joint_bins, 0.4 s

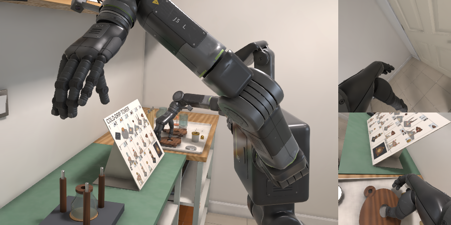R joints 113 96 -109 54 128 -79 -82, 327 -693 46, 1 1 -100, 82 58 1, 57, tips 15 11 124, 24 83 125, 7 83 125, -10 40 66, -22 39 60. L joints 150 40 -110 50 74 -108 54, 519 480 467, 0 0 -100, -47 -88 0, 96, tips 15 12 123, 21 -106 124, 4 -106 125, -13 -107 122, -28 -104 102. Torso joints 200. Base. Camera 404 1067 597, -5 -97 -23, -100 4 6

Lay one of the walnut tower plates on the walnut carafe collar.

123 128 118 129 141 140 121 127 128 133 128 128 124 128 128 124 128 128 128 128 128 128 128 128 128 128 128 128 128 128 255 128 128 128 128 128 128 128 128 128 128 128 128 128 128 128 128 128 128 128
